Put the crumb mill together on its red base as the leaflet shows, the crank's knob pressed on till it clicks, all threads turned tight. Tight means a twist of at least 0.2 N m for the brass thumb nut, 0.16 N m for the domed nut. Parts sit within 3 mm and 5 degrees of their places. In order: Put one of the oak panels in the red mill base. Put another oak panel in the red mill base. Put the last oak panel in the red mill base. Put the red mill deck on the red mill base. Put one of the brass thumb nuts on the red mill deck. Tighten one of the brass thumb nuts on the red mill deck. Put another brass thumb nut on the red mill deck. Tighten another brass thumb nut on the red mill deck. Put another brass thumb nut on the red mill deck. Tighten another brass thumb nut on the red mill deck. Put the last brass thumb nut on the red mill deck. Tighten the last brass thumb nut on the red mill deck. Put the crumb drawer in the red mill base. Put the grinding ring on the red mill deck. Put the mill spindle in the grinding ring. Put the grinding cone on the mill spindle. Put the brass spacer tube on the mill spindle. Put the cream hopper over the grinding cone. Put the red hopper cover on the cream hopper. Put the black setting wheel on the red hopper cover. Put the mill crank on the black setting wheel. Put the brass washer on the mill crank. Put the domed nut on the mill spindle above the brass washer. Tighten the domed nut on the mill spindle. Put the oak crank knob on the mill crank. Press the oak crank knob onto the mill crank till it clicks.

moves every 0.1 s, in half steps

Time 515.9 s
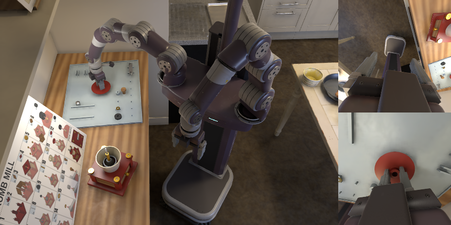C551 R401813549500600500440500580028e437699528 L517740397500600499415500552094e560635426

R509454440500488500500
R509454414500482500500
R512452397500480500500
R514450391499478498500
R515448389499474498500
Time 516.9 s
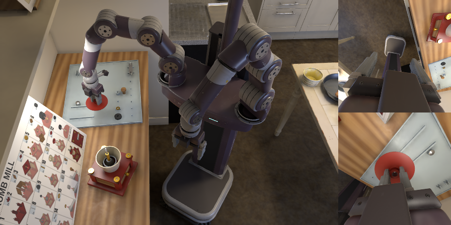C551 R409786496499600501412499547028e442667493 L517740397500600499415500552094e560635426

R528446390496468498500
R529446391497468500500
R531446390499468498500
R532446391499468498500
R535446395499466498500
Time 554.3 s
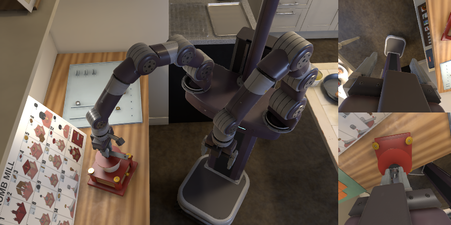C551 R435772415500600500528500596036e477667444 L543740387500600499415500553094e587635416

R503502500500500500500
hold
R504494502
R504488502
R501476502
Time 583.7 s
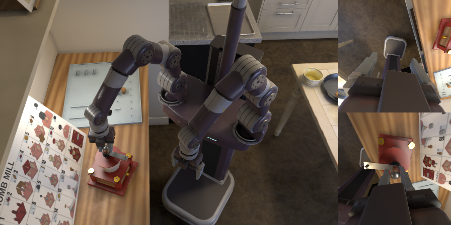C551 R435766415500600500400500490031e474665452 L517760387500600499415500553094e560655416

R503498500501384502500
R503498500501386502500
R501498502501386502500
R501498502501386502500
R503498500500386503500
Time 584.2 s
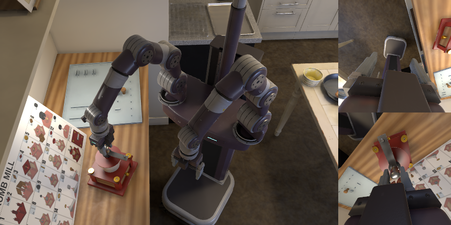C551 R435766414499600500464500407031e474665452 L517760387500600499415500553094e560655416

R503496500498384501500
R501496502500386500500
R501498502501394502500
R503498500501436502500
R503498500500478500500
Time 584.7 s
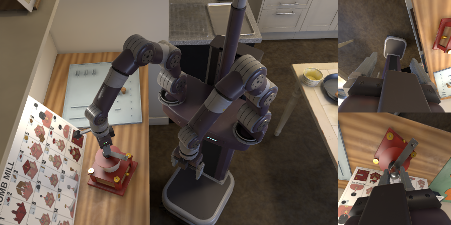C551 R435766414499600500546500411031e474665453 L517760387500600499415500553094e560655416

hold
hold
hold
hold
R501498502500500500495
hold
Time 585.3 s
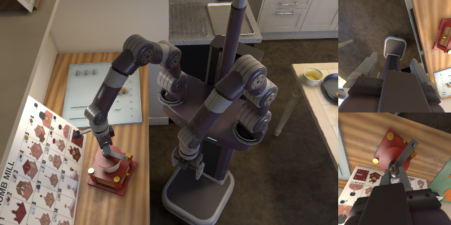C551 R435766414500600500547500411026e474665453 L517760387500600499415500553094e560655416

R504498502500500500495
hold
R503500500500526500500
R501504502500574500500
R501506502497604500500
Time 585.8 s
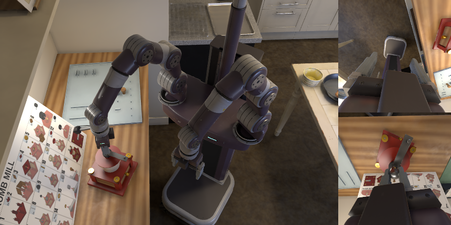C551 R435766415499600500511500401025e474665452 L517760387500600499415500553094e560655416

R501506502499614498500
R501506502499616498500
R501506502499616498500
R503506500499616498500
R503506500499616498500
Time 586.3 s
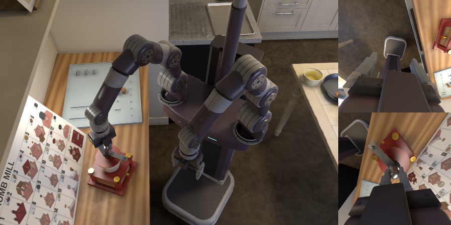C551 R435766415499600500423499437025e474665452 L517760387500600499415500553094e560656416

R502506503499614498500
R502506503499616498500
R502506503500618497500
R502506503500616497500
R504506502499616498500
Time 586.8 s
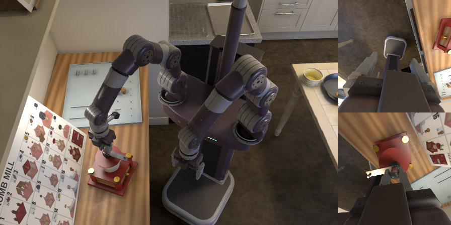C551 R434766415499600501414499550025e474665452 L517760387500600499415500553094e560656416

R504506502499614498500
R504506502498616497500
R502506503498616497500
R504506502499616498500
R504506502499618498500
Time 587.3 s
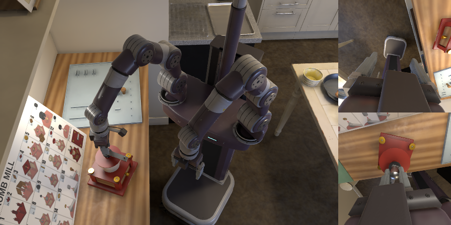C551 R435766415499600500506500600025e474665452 L517760387500600499415500553094e560656416

R504506502499616498500
R503506500498616497500
R503506500498616497500
R503506500499616498500
R503506500499614498500
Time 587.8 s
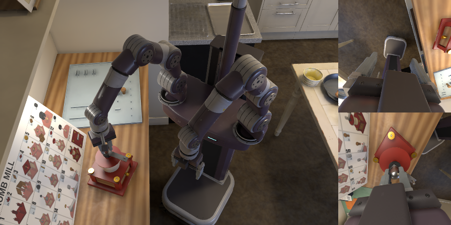C551 R435766414500600499592501539025e474665453 L517760387500600499415500553094e560656416

R503506500499616498500
R502506503499616498500
R502506503499616498500
R501506502499590498500
R503506500500544497500
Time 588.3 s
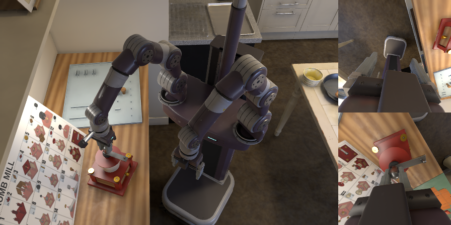C551 R435766415499600499586500448025e474665453 L517760387500600499415500553094e560656416

hold
R504504502500502500500
hold
hold
R501504502502500499510
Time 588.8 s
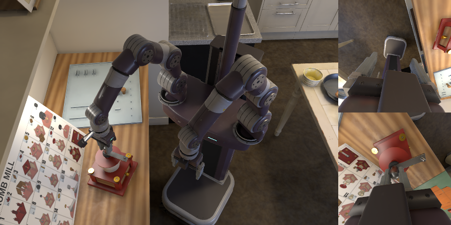C551 R435766415499600499585500447025e474665453 L517760387500600499415500553094e560656416

R501504502502500499506
hold
hold
R504498502498498501500
R504498502498464501500
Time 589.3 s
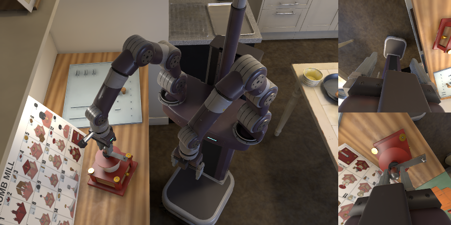C551 R435767415499600499587500451031e474665452 L517760387500600499415500553094e560655416

R503498500500418500500
R501498502501392502500
R501498502501386502500
R504498502501384502500
R504498502501384502500
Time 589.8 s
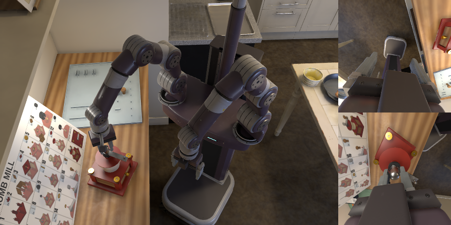C551 R435767415500600499592501540031e474665452 L517760387500600499415500553094e560655416

R501498502500386500500
R501498502500386500500
R501498502501386502500
R501498502501386502500
R501496502501386502500
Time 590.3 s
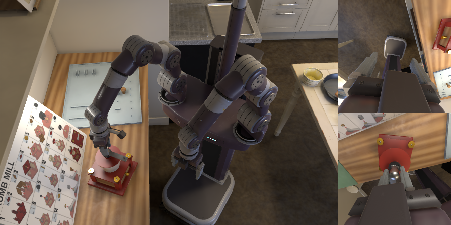C551 R435767415500600500506500600031e474665452 L517760387500600499415500553094e560655416

R501496502501384502500
R503498500501386502500
R503498500501386502500
R501498502501384502500
R501498502501384502500
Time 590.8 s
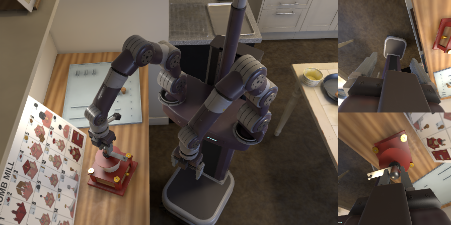C551 R435766415500600500408500540031e474665452 L517760387500600499415500553094e560655416

R501498502501386502500
R503498500501386502500
R503498500501386502500
R501498502501386502500
R501498502501384502500
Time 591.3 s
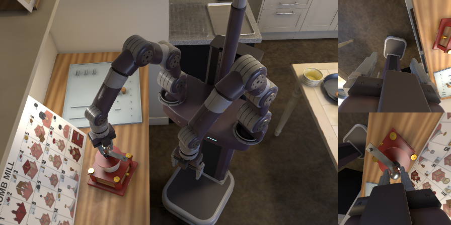C551 R434766415499600500423500436031e474665452 L517760387500600499415500553094e560655416

R503498500501384502500
R503496500501386502500
R503496500500386500500
R503498500500386500500
R501498502500388503500
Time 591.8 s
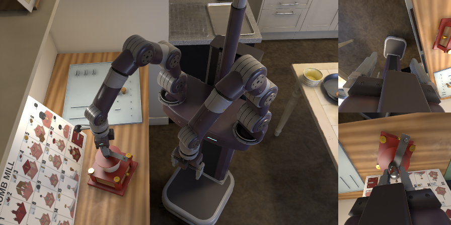C551 R435766414499600500523500403031e474665452 L517760387500600499415500553094e560655416

R501498502500420503500
R503498500500468500500
hold
R501498502500500500500
hold
R502498503500500500495
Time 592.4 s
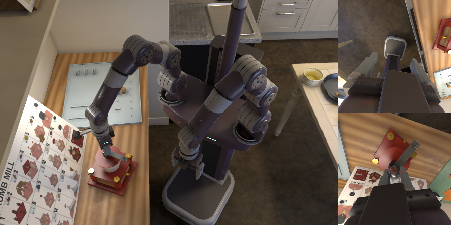C551 R435766414499600500547500412031e474665452 L517760387500600499415500553094e560655416

hold
R503498500500500500495
hold
R503498500498502501500
R503500500498536501500
